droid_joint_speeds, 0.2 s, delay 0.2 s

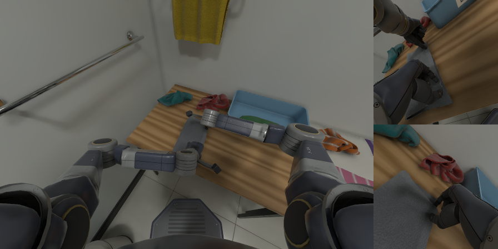R joints 29 67 -99 86 28 -77 89, 561 -124 22, 2 -1 -100, 94 -34 3, 8, tips 15 31 124, 15 64 126, 7 44 70, -10 41 62, -22 39 56. L joints 17 52 -103 109 12 -83 77, 364 -52 21, 2 -1 -100, -94 34 -3, 10, tips 15 -30 124, 15 -65 125, 6 -44 71, -10 -40 65, -21 -39 59. Torso joints 503. Base. Head 0 52. Camera 109 0 617, 61 0 -79, 0 -100 0

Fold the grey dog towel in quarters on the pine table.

[0.00, 0.01, 0.02, -0.04, 0.01, 0.02, -0.03, 0.76, 0.000, -0.025, 0.000, 0.002, 0.013, 0.001, 0.000, 0.000, 0.000, 0.000, 0.000, 0.000, 0.003, 0.000, 0.005, 0.03, -0.01, -0.03, 0.06, -0.02, -0.04, 0.01, 0.74, 0.000, 0.012, 0.002, 0.002, -0.029, -0.005, 0.000, 0.000, 0.008, 0.000, 0.000, 0.000, 0.000, 0.000, 0.000, 0.000, 0.000, 0.000, 0.00, 0.00, 0.00]
